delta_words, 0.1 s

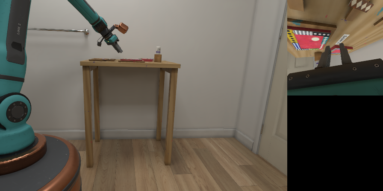R -175 -4 1378, 55 73 41, -60 1 80, 25. Camera 869, 1 23 97, 100 -3 0

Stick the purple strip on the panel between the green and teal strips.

R left 32 up 2 ccw 17
